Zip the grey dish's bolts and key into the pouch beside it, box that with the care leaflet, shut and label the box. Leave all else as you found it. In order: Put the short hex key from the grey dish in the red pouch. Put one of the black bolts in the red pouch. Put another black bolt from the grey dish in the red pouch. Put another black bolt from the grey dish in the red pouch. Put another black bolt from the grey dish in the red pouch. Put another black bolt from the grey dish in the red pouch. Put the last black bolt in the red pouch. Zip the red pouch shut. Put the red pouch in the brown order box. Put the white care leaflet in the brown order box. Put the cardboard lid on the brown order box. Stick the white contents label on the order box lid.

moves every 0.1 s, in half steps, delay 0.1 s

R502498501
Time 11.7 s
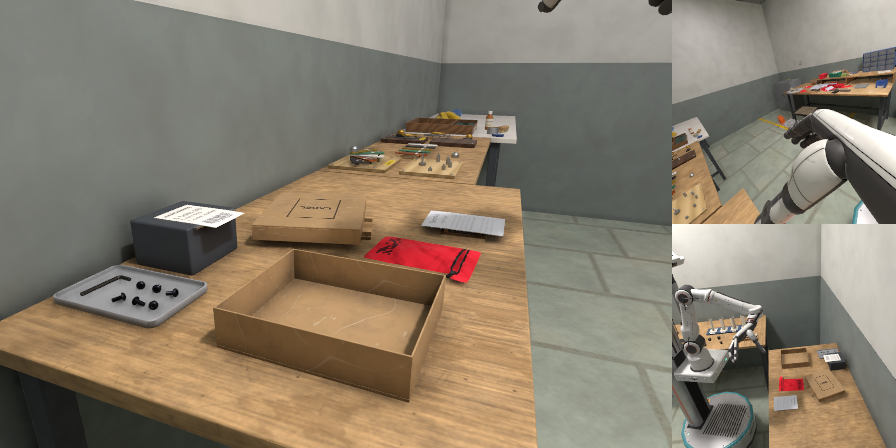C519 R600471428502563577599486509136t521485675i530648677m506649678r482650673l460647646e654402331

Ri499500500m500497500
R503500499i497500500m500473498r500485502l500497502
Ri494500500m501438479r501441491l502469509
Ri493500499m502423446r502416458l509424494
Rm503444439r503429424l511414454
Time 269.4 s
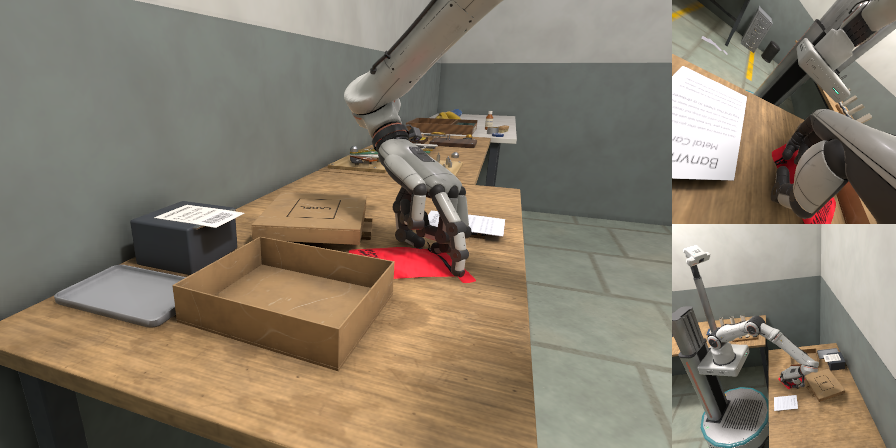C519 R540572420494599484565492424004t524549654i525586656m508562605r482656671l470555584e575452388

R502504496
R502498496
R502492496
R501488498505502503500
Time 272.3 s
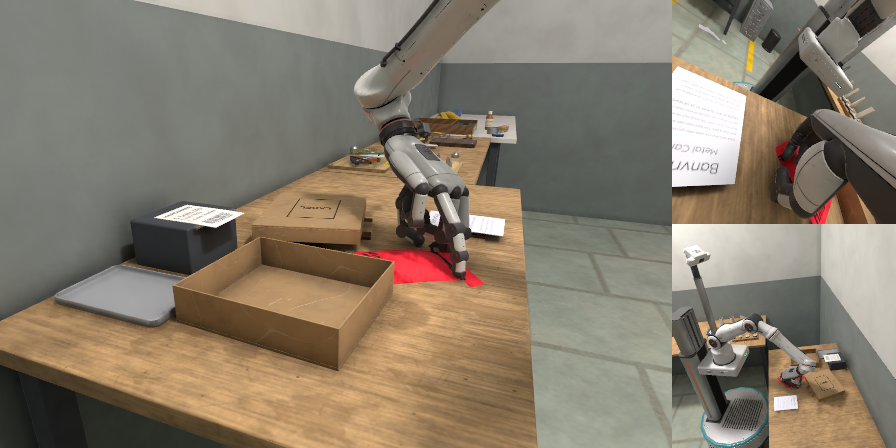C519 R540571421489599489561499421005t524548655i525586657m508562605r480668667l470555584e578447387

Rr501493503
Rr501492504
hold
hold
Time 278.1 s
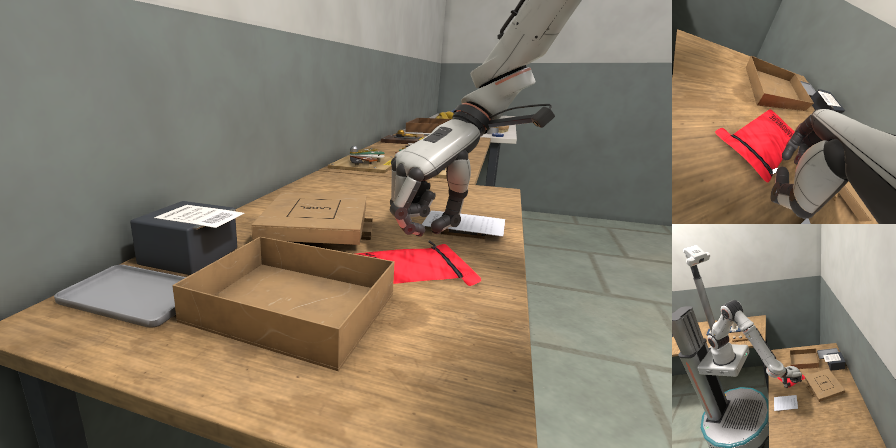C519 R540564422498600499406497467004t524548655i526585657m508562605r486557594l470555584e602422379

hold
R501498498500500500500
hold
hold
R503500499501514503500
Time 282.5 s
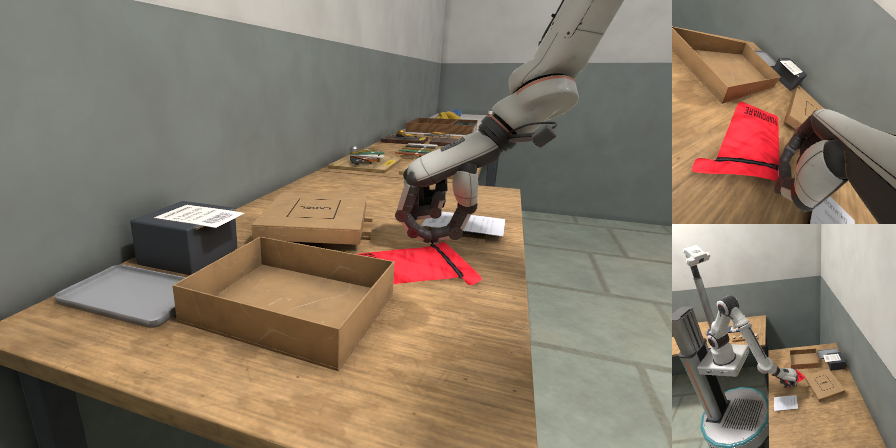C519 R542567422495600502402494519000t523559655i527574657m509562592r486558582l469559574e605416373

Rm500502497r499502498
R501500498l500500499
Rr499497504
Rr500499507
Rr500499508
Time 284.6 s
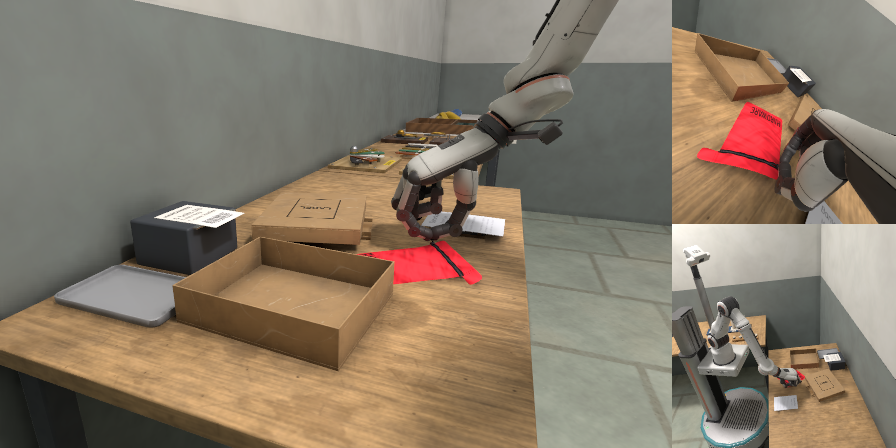C519 R542566422494600502400494498000t523559655i527574657m509564589r483570627l469559572e605419376

R500496500502464501500r500508508
R501498498502464501500r500509508
R501498498502464501500r500509507
R501498498500464500500r500510507
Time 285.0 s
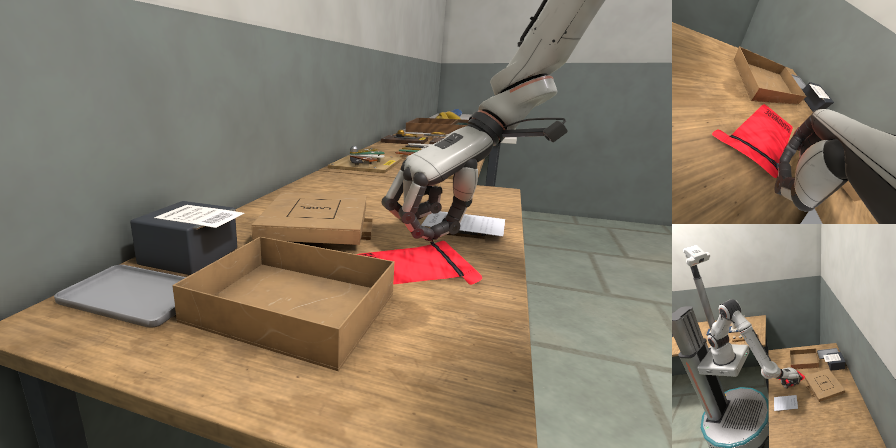C519 R542566422492600502405493470000t523559655i527574657m509564589r483581638l469559572e604422380

R500498500500462500500r500511506
R498498499501464503500r500511506
R499496497501464503500r500511505
R502498496502464501500r500508505
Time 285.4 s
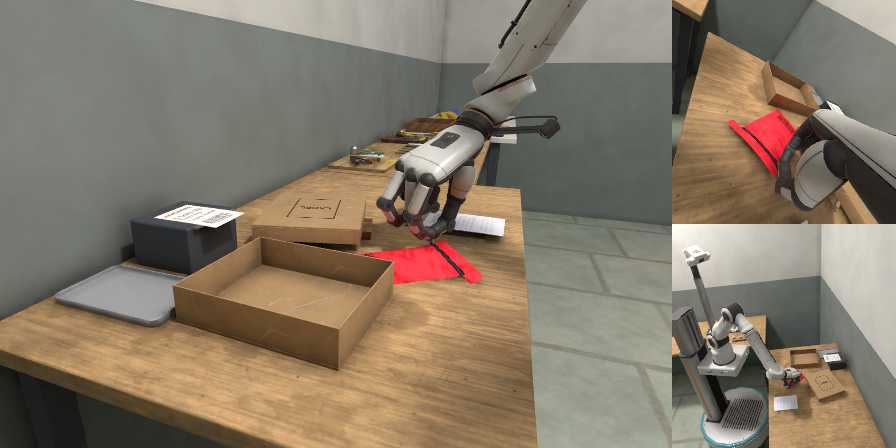C519 R541566422491600501418493444000t523559655i526574657m509564589r483595646l469559572e601426384

R501498498502464501500r500505504
R501498498502464501500r500503504
R500496500502464501500r500503504
R499498497502464501500r500503504
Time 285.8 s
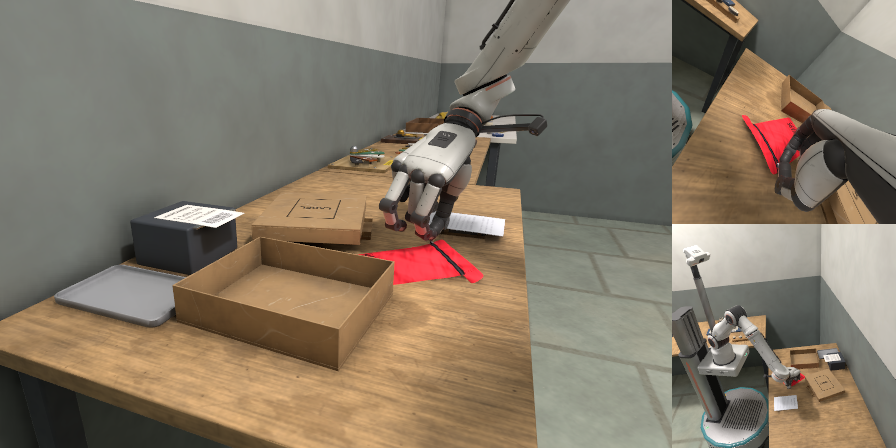C519 R541566422490599500437493423000t523559655i527574657m509564589r483602652l469559572e598430387

R499498497503462499500r500504504
R502498496503462499500r500504504
R501498498502464501500r500504504
R501500498502464501500r500504503
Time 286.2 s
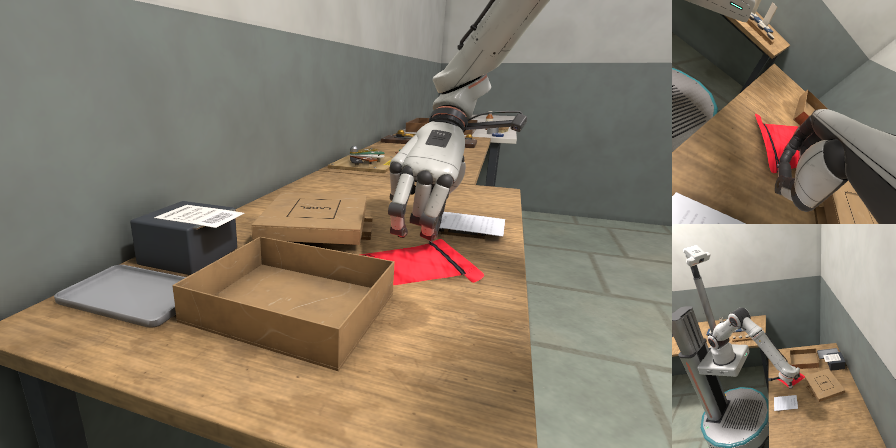C519 R541565422489599499462495408000t523559655i527574657m509564589r483607658l469559572e594434388

R501498498502464501500r499504503
R501498498502464501500r499504503
R501498498502464501500t506524485r500504503
R501500498503464499500r500504503
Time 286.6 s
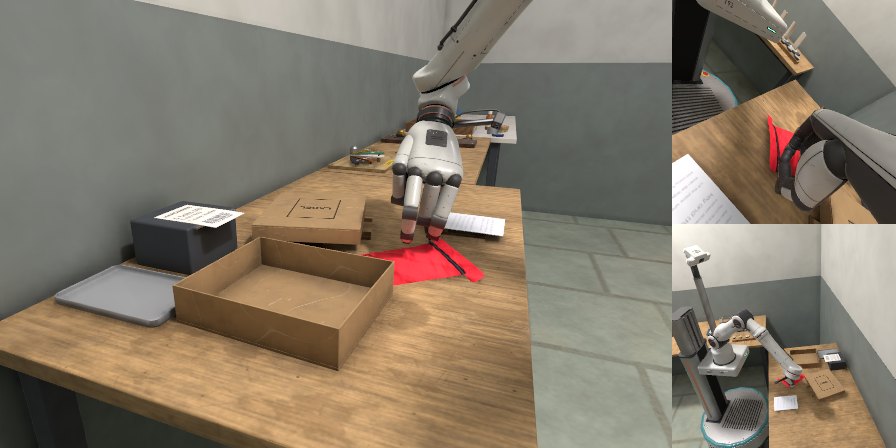C519 R541565421488599497489496401000t522559655i527574657m509564589r483612662l469559572e590438389

R499500497503464499500r500504503
R501498498504464502500r500504503
R501498498504464502500r500504503
R502498496503464499500r500505502
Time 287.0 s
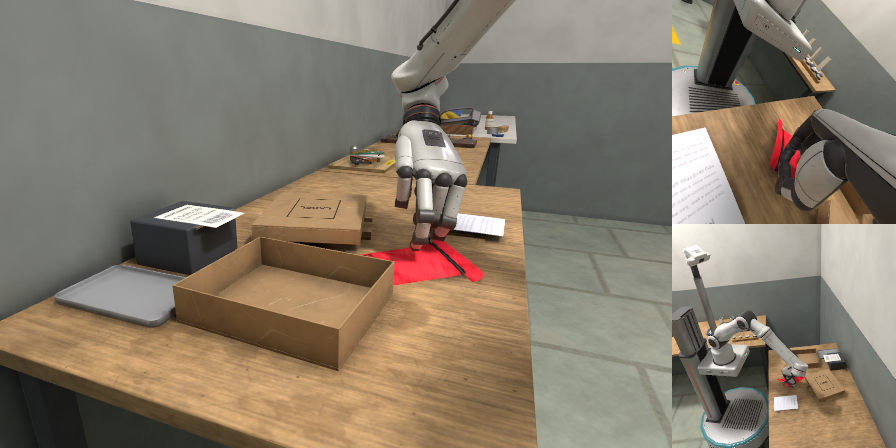C519 R541565421488599496517498402000t522559655i527573657m509564589r483618666l469559572e585440388

R501498498503464499500r500505502
R501498498502462501500r500505502
R503498499504464502500r500504502
R501498498504464502500r500505502
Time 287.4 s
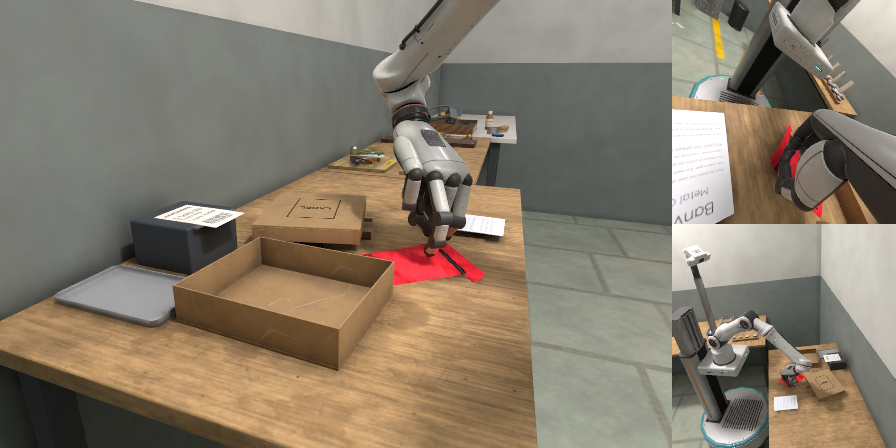C519 R541565421489599494544500410000t522559655i527573657m509564589r483624669l469559572e581441386

R502498496503464499500r500505502
R501500498503476499500r500505502
Rr500505501
R503498499r500505501
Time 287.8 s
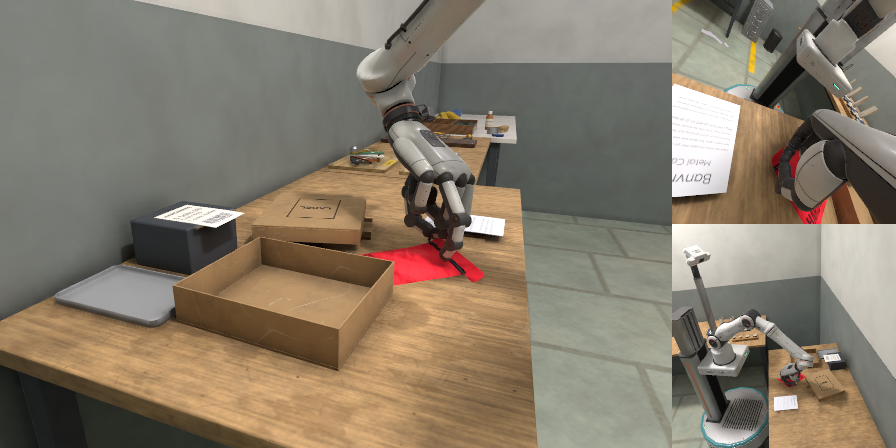C519 R541566421490599494562501422000t522559655i527574657m509564589r483631671l469559572e579441384

Rr500505501
R501498498500500500500r500504501
R501506498502492501500
R501514498505482504500
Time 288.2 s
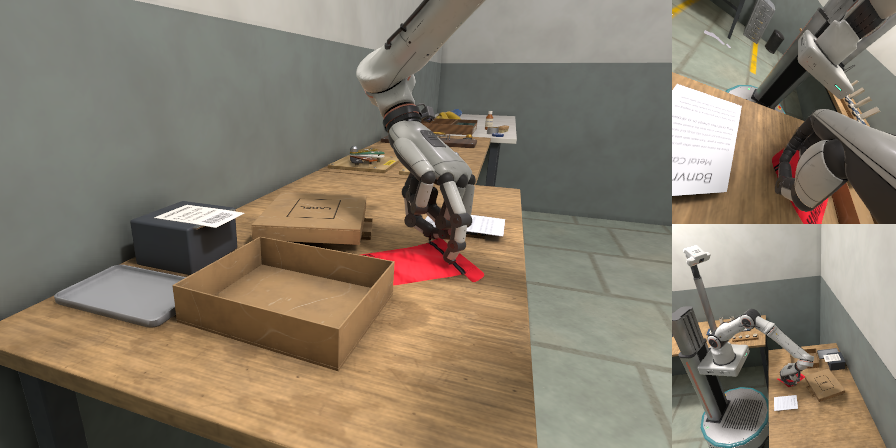C519 R542566421490599494563502422000t522559655i527574657m509564589r483637672l469559572e579441384

R501518498506478505500
R501516498508478506500
R501516498505486504500
Rr503502501
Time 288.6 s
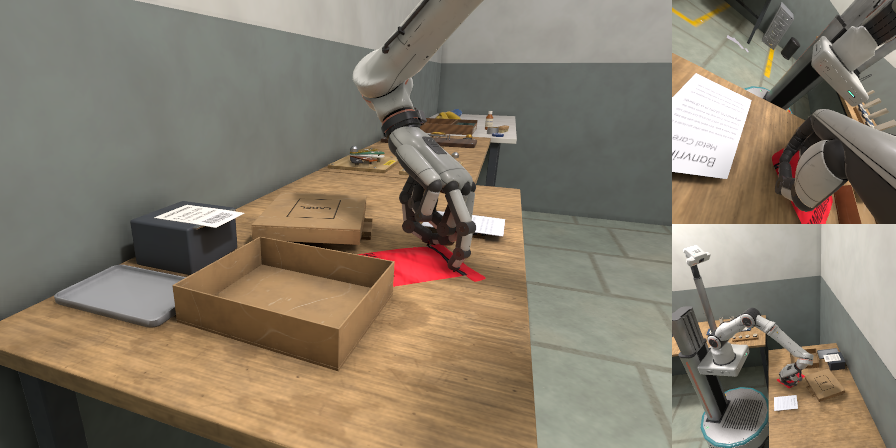C519 R541568420487599495574506433000t522559655i527574657m509564589r481636672l469559572e578440382

R504514502506498501500r504502502
Rr506501502
Rr508501502
Rr508502501
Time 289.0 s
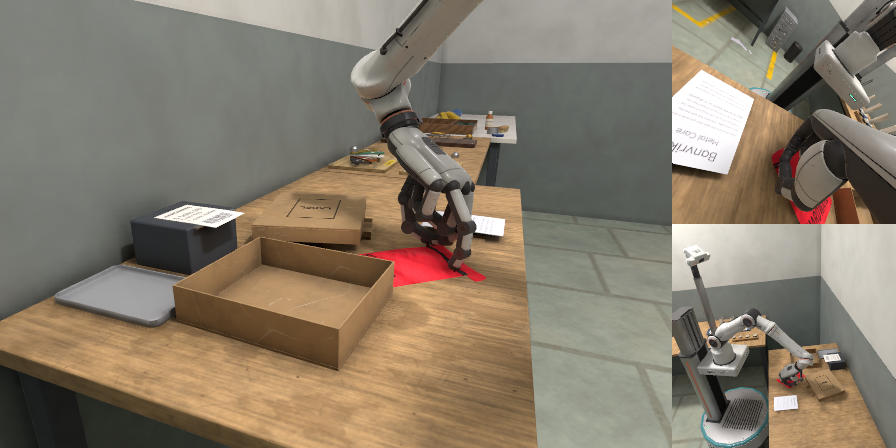C519 R541568420487599493574505433000t522559655i527573657m509564589r482636673l469559572e578441383

Rr507502501
Rr505502500
Rr501502500
Rr498501499
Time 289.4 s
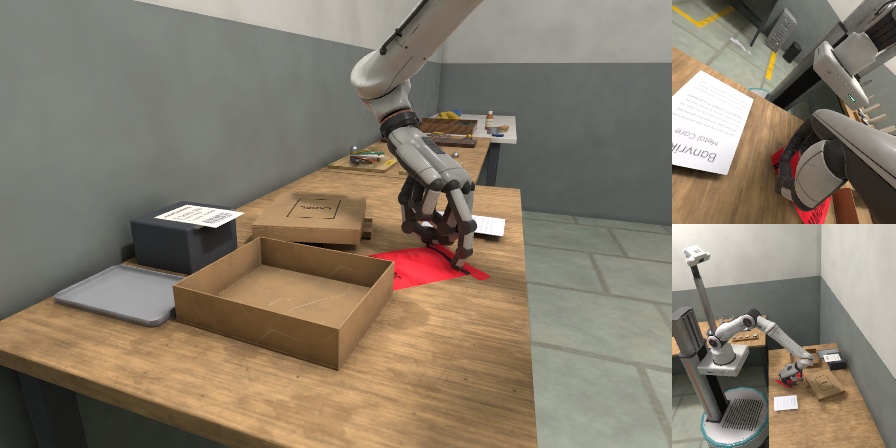C519 R541568420488599492574504433000t522559655i527573657m509564589r486638673l469559572e578441383

Rr495500499
Rr493499500
Rr493498501
Rr495498503
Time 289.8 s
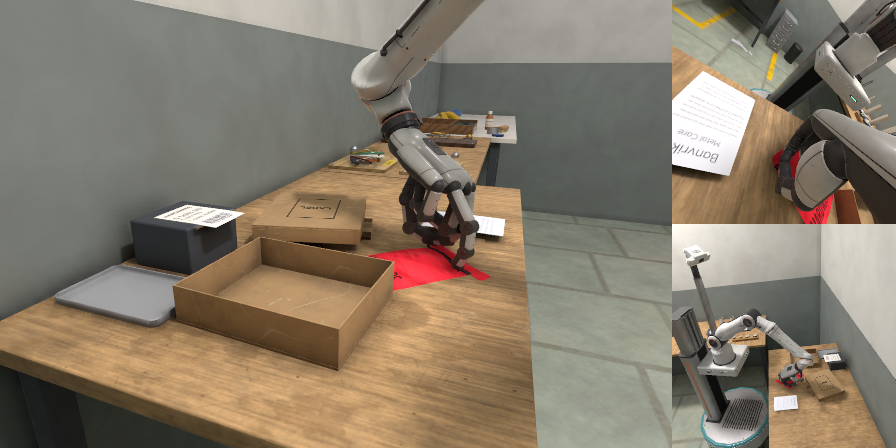C519 R542569421488599493575504434000t522559655i527573657m509564589r480638671l469559572e578441383

Rr499495503
Rr504493504
Rr508494503
Rr508494503
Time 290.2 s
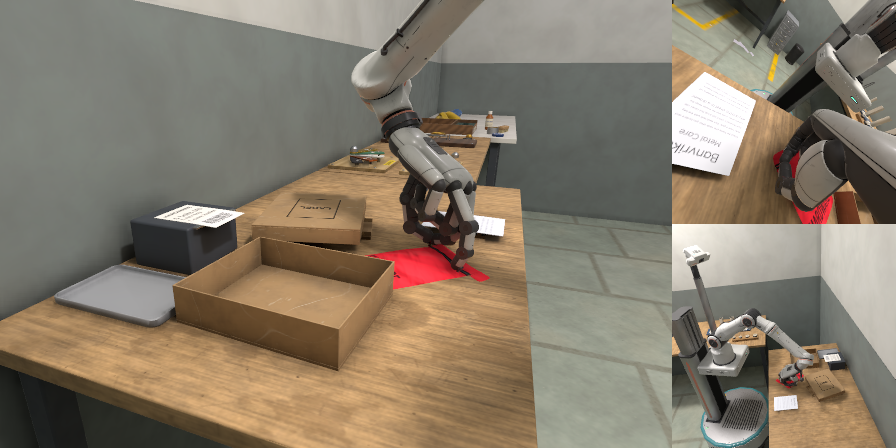C519 R542568421488599492576504435000t522559655i527573657m509564589r479637673l469559572e578441382

Rr508495501
Rr508496500
R502516501r506497498
Rr503499498
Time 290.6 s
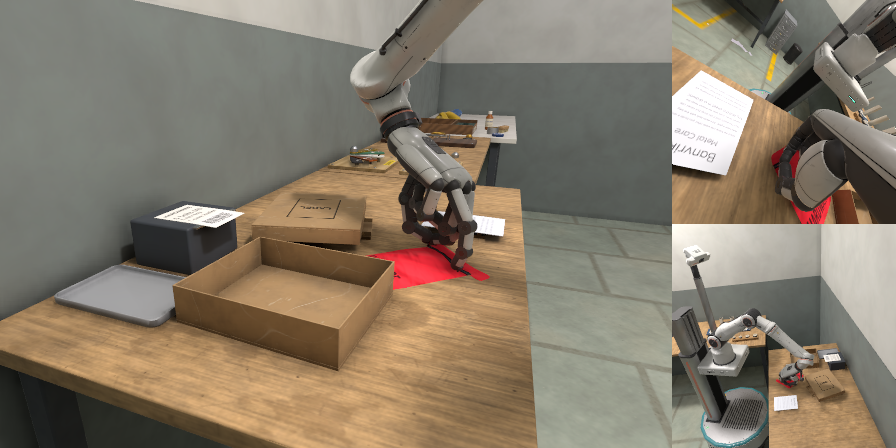C519 R541568420488599492575504434000t522559655i527573657m509564589r485637673l469559572e577441383

Rr499499498
Rr496499500
Rr494499503
Rr494493504
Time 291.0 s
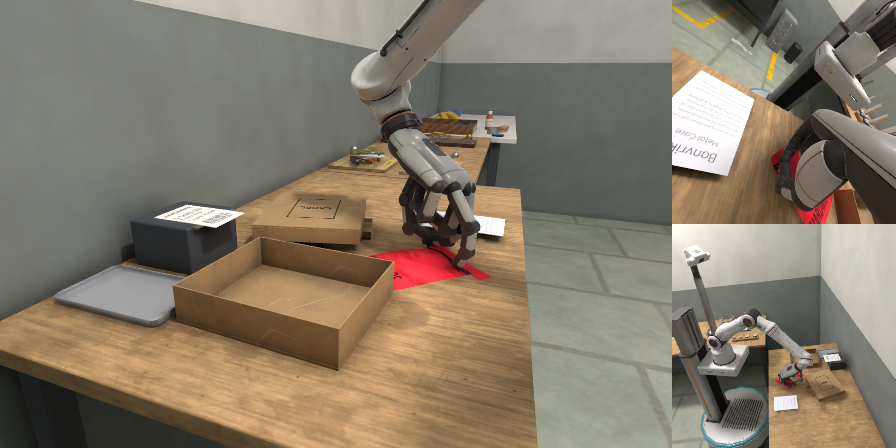C519 R541569421488599493575504434000t522559655i527573657m509564589r483638670l469559572e578441383

Rr495493504
Rr497493504
Rr501494504
Rr505496503
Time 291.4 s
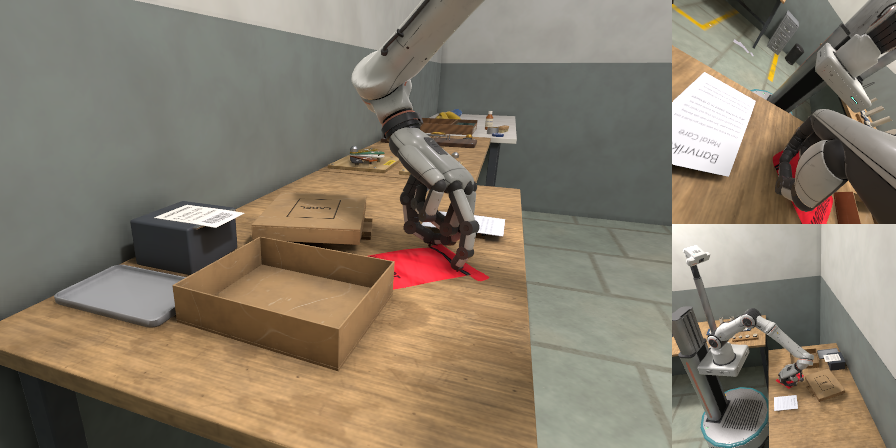C519 R542568421488599492576504435000t522559655i527573657m509564589r478635674l469559572e578441383

Rr508498501
Rr508500499
Rr508502497
Rr507503496
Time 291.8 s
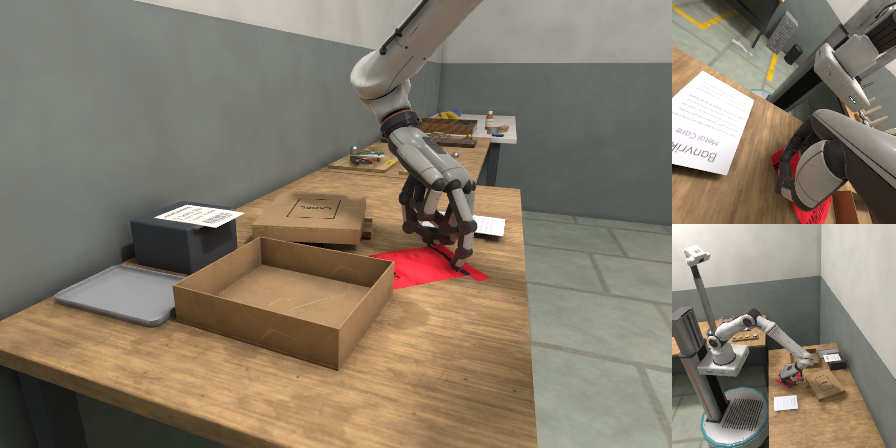C519 R541568420488599492575504434000t522559655i527573657m509564589r483636673l469559572e577441383

Rr504502497
Rr500501500
Rr495497503
Rr492493505
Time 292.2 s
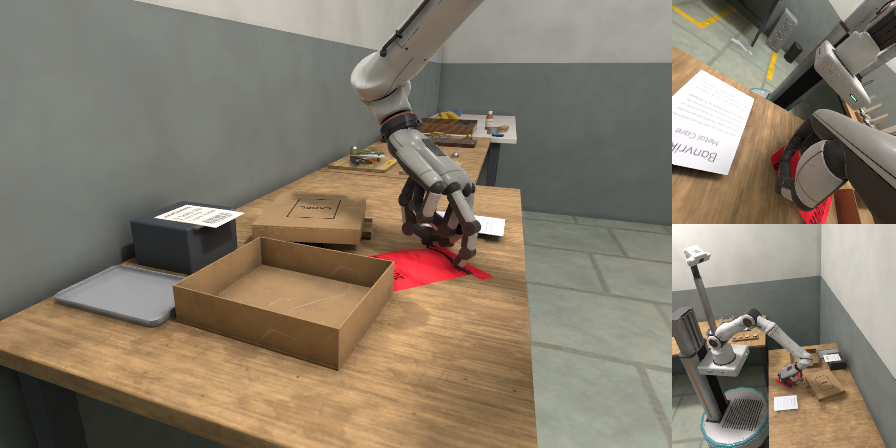C519 R541569420488599493575505434000t522559655i527573657m509564589r486639669l469559572e578441382

Rr492493504
Rr497503502
Rr503510499
Rr508516497
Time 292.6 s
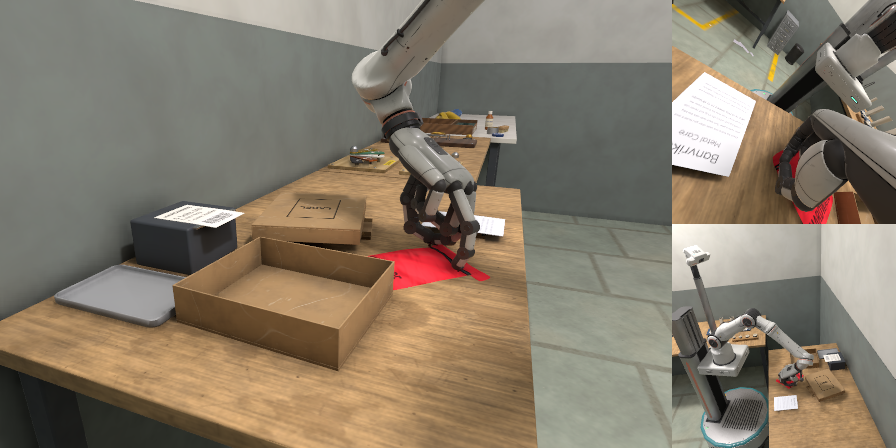C519 R542568421488599493576504435000t522559655i527573657m509564589r480637672l469559572e578441382

Rr508517496
Rr509517495
Rr508512496
Rr500500501
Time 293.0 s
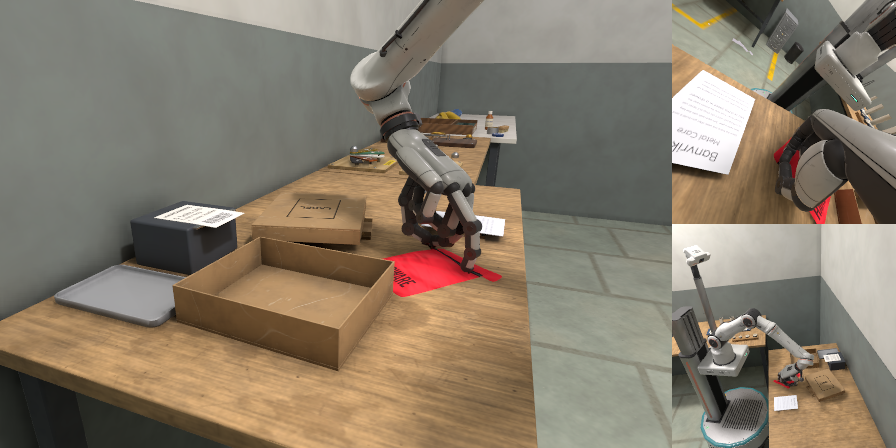C519 R541569420488599493575505434000t522559655i527574657m509564589r489656667l469559572e577441382

Rr494492505
Rr492491505
Rr493491505
Rr496492504
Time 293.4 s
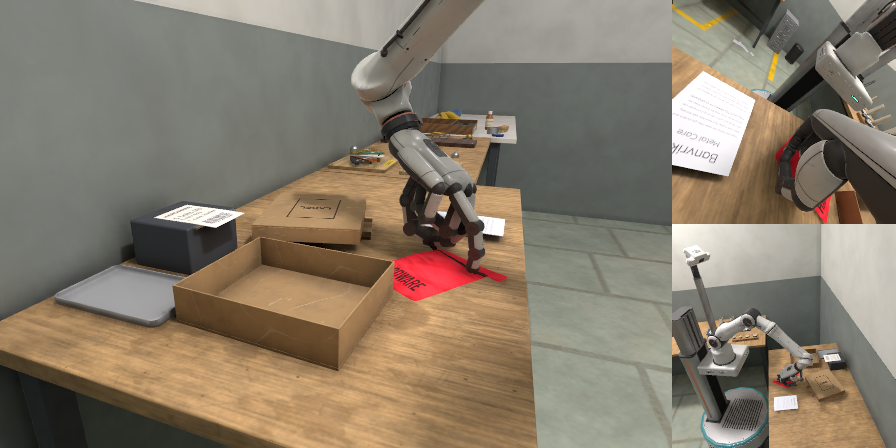C519 R542569421488599493576505435000t522559655i527573657m509564589r485656669l469559572e577441382

hold
Rr497488505
Rr495487505
Rr494485504
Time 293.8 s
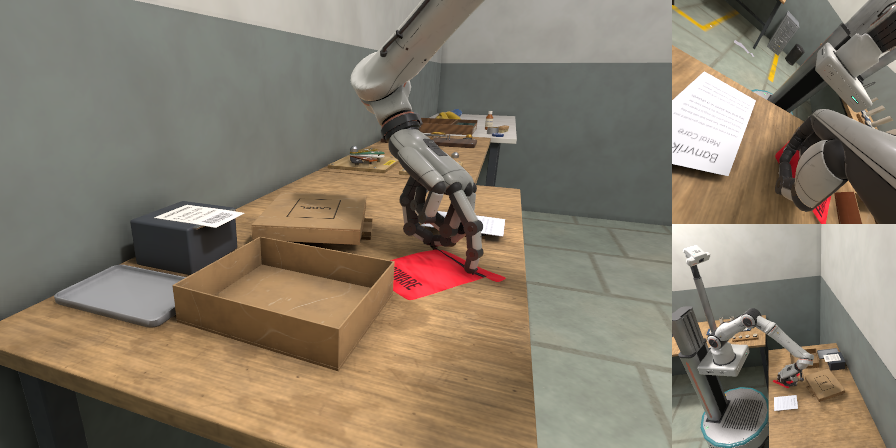C519 R542569421489599493576504435000t522559655i527573657m509564589r483654671l469559572e577441382

Rr495482504
Rr498483504
Rr503484503
Rr507484503
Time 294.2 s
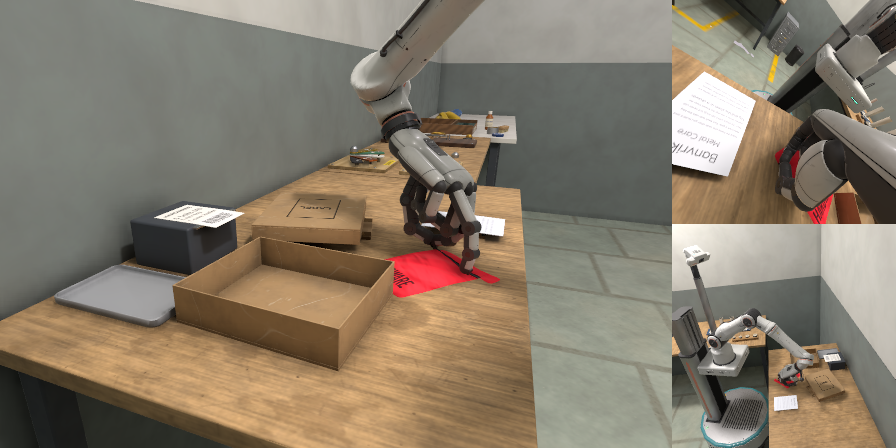C519 R542569420489599492576504435000t522559655i527573657m509564589r478649672l469559572e577441382

Rr509485503
Rr509486503
Rr509488503
Rr507490503
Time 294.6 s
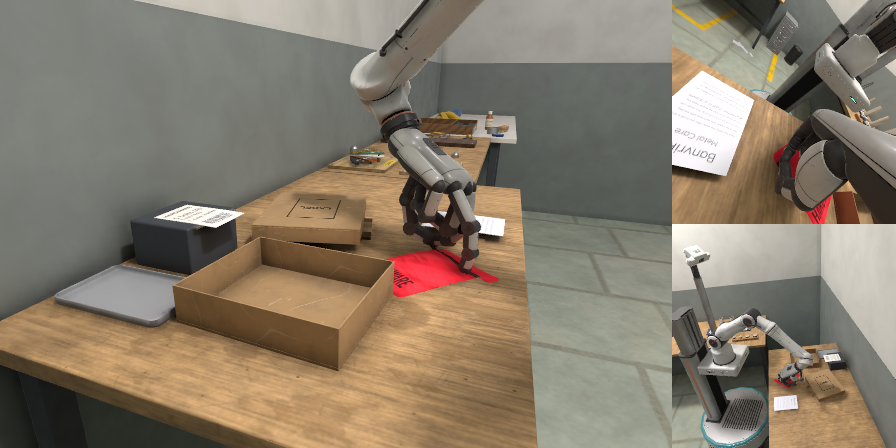C519 R542568420489599492575503434000t522559655i527573657m509564589r484647673l469559572e577441382

Rr505491503
Rr501493503
Rr501503500
Rr501509498
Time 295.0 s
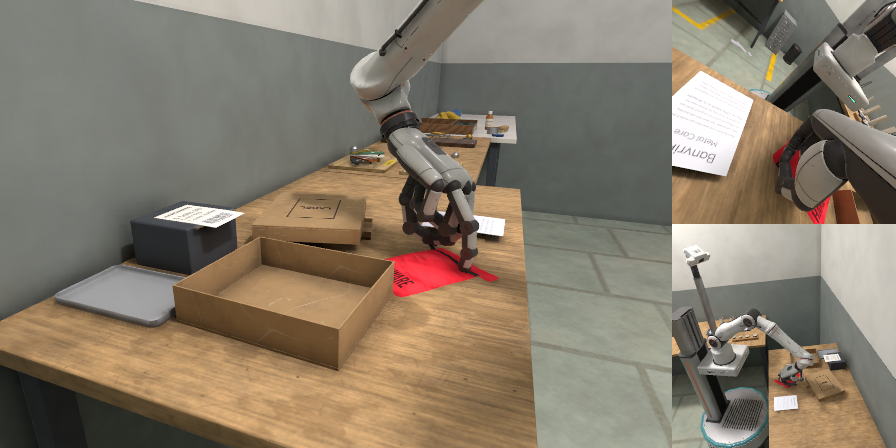C519 R541568420489599492575503434000t522559655i527573657m509564589r486647674l469559572e577442383

Rr502513496
Rr503515495
Rr502507497
Rr498499501
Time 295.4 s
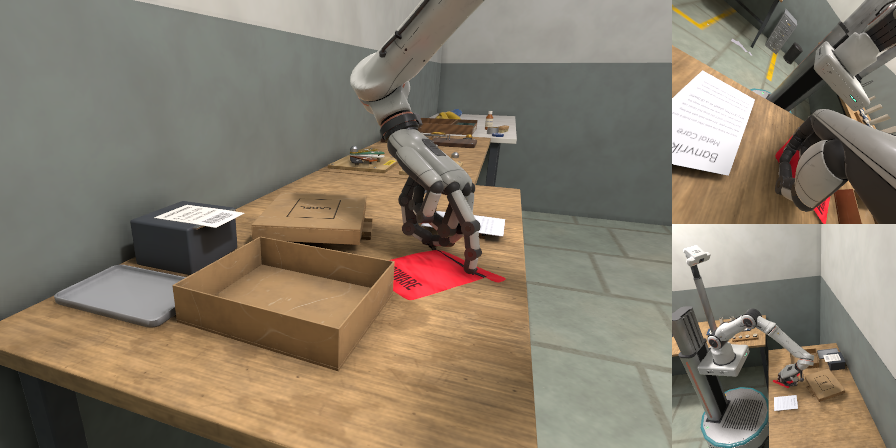C519 R541569421488599493575504434000t522559655i527574657m509564589r487661669l469559572e577441383

Rr497494502
Rr497494503
hold
hold
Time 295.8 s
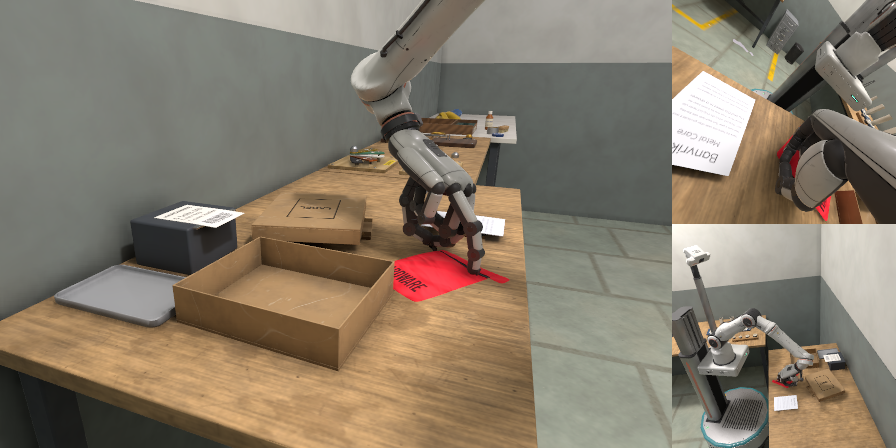C519 R542569421488599493575505434000t522559655i527574657m509564589r486660669l469559572e577441382

R499506497511502505500
R500504496514502507500
R498506495515502510500r499495502
R497512496
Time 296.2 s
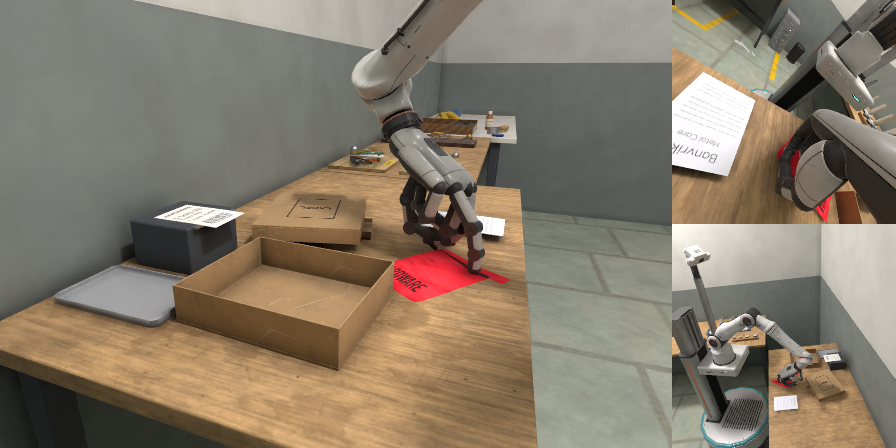C519 R542568420487599496576507435000t522559655i527574657m509564589r486660669l469559572e578438381

R498516499511504505500r498495502
R498514499511504505500r497496502
hold
Rr497495502
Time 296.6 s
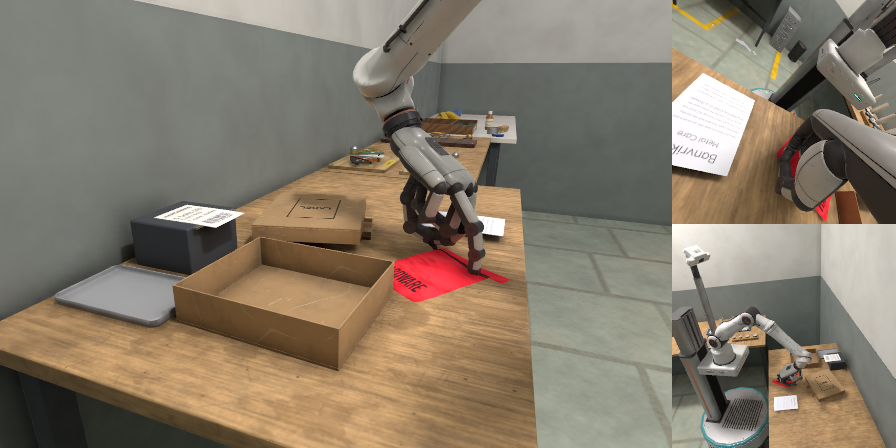C519 R542568421487599496576508435000t522559655i527574657m509564589r485661669l469559572e578439381

Rr497495502
hold
hold
Rr496504499
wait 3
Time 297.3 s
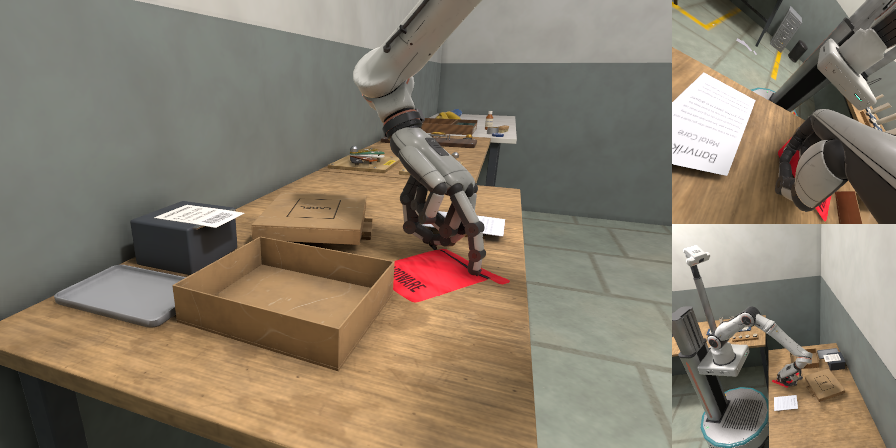C519 R541569421487599497575508435000t522559655i527574657m509564589r483664667l469559572e578439381

hold
hold
hold
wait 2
R499504497
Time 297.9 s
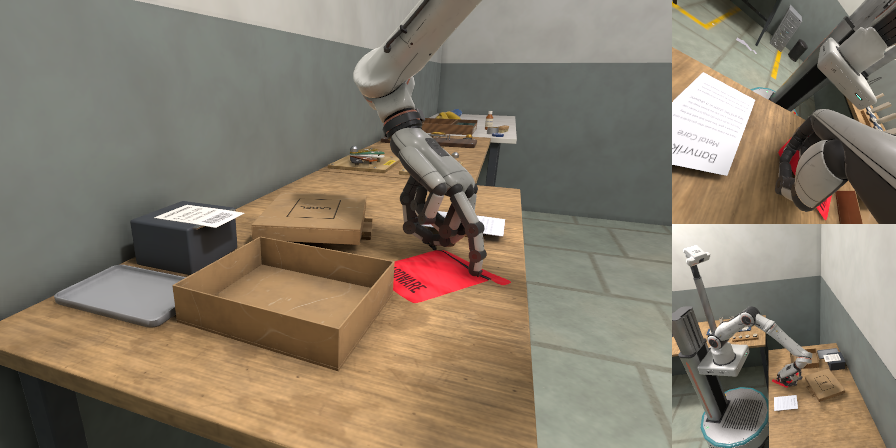C519 R541569421487599497575508435000t522559655i527574657m509564589r482665667l469559572e578438381

R500496496
R501488494
R503480493
R503472493
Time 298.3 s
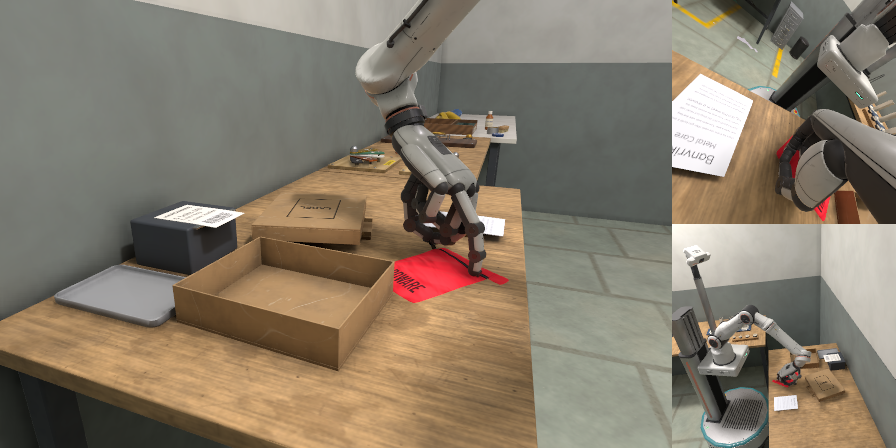C519 R541566420485599500575512434000t522559655i527573657m509564589r481665667l469559572e580435378

R506470492
R504480495
hold
R500500500
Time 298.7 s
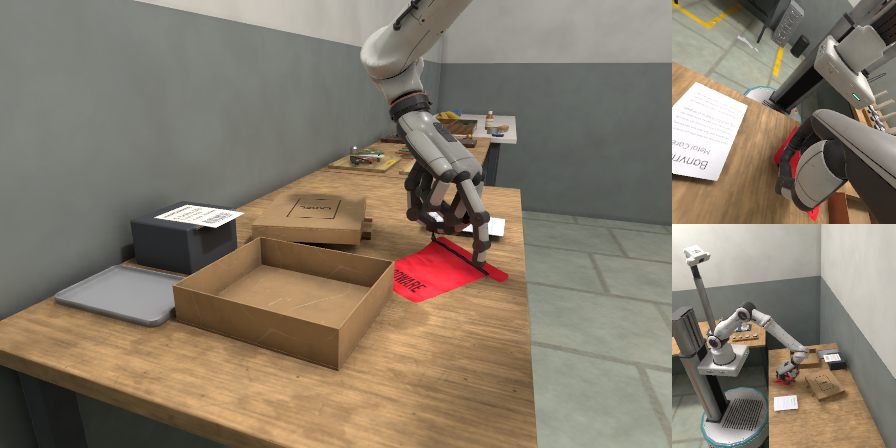C519 R542562419484599502574513434000t522559655i527573657m509564589r481665667l469559572e582432376

hold
Rr501494503
Rr501483506
Rr499483506
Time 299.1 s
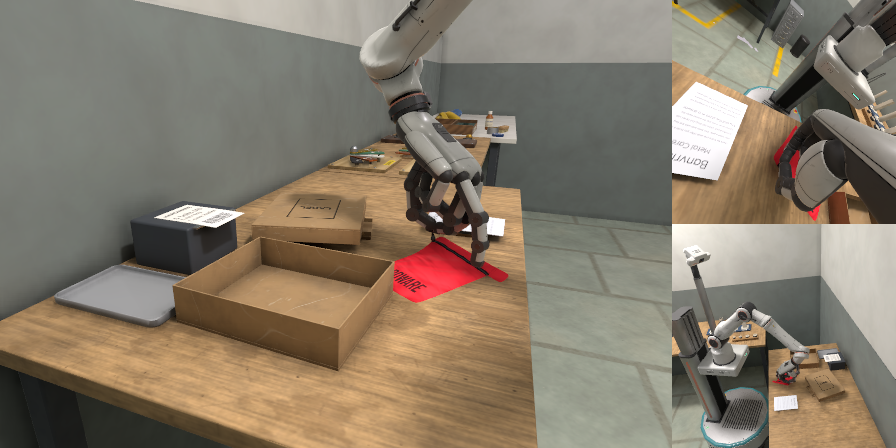C519 R542562419484599501574513434000t522559655i527573657m509564589r481658671l469559572e581432376

Rr496483505
Rr493482503
Rr496482503
Rr499482502
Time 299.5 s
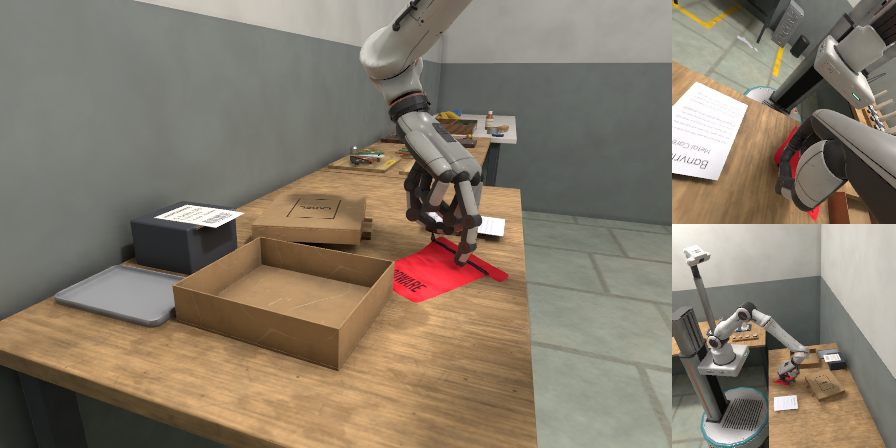C519 R542562419484599501574513434000t522559655i527573657m509564589r475633676l469559572e581432377

Rr502483501
Rr502483500
Rr502483499
Rr502483498
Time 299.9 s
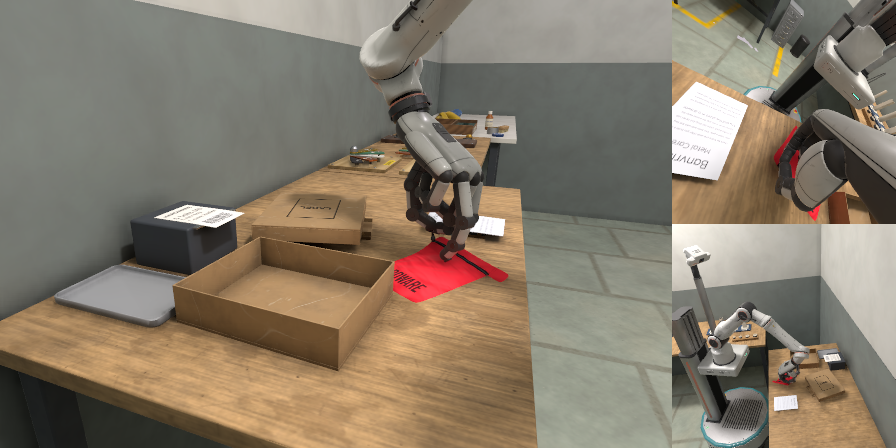C519 R542562419484599501574513434000t522559655i527573657m509564589r478612677l469559572e581432377

Rr502483497
Rr502484496
Rr502484496
R500482496498504495500r502484495
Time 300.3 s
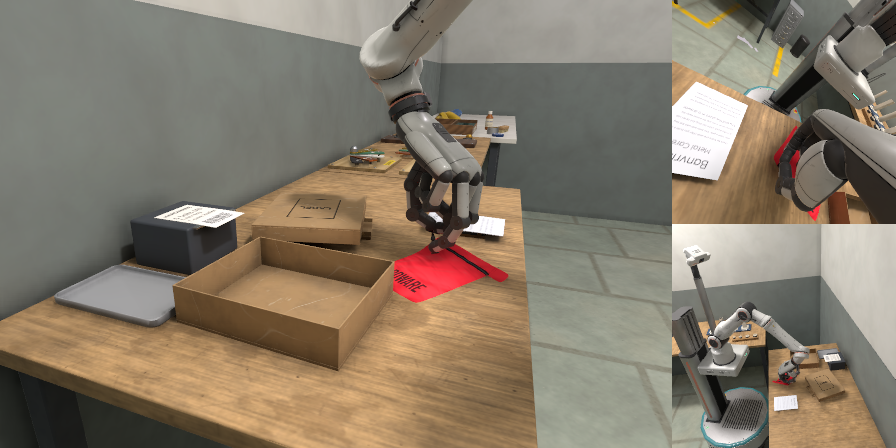C519 R542562419484599501574513434000t522559655i527573657m509564589r480590672l469559572e581432377

R495462491496508485500r502485494
R493450488495512482500r502485493
R494448486495512482500r502486493
R495442482496514485500r502486492
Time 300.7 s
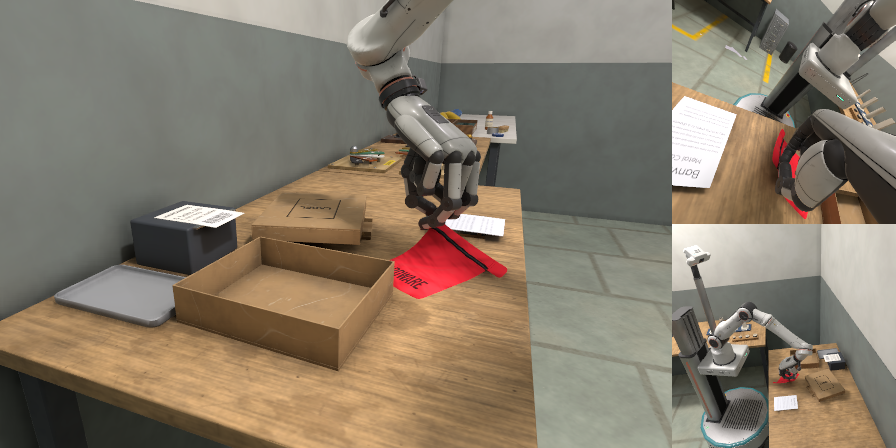C519 R541553416496600499570502429000t522559655i527573657m509564589r483570664l469559572e580433376

R492438480497516488500r502487491
R493434479497516492500r502487491
R492432476497516496500r502488490
R492430474498518499500r502489490
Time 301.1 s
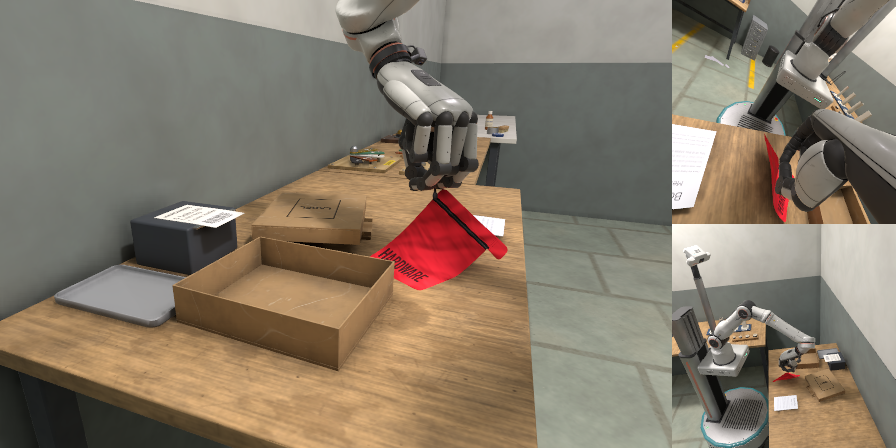C519 R539538412502600498561497421000t522559655i527573657m509564589r486554653l469559572e581429373

R492428474497518501500r502489489
R491430473497516501500r501490489
R488430474498518499500r501491488
R481434471498518499500r501493490
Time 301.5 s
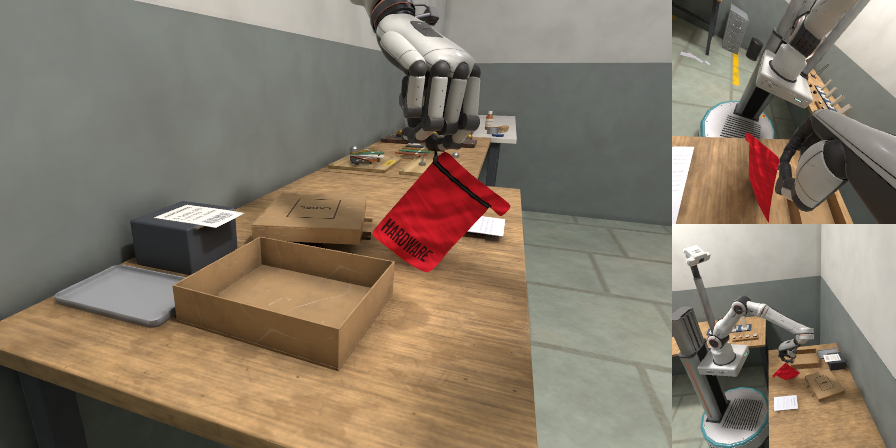C519 R537523407501600498550497413000t522559655i527573657m509564589r487540638l469559572e586423368

R473436469498518499500r501496492
R460442468498520499500r500498493
R448448466498522499500r500499494
R435456464497520501500r500500495
